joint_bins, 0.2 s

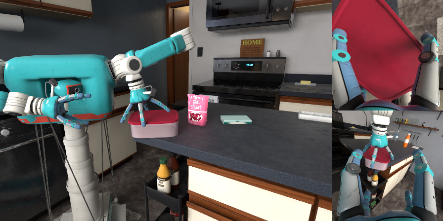R joints 89 36 -94 121 141 21 67, 357 139 117, 8 99 -15, 83 -15 -54, 126, tips 0 -73 123, 73 0 123, 0 73 123, -73 0 123. L joints 112 92 -110 143 -89 80 58, 322 364 57, 4 22 -98, 98 -18 0, 126, tips 0 85 116, 95 0 109, 0 -86 115, -96 0 108. Torso joints 417. Camera 1076 301 299, -95 18 -27, 19 98 -2

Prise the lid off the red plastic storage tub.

128 128 128 128 128 128 128 255 128 128 128 128 128 128 128 128 128 128 128 128 128 128 128 128 128 128 128 255 128 125 129 127 128 129 128 131 129 128 128 128 128
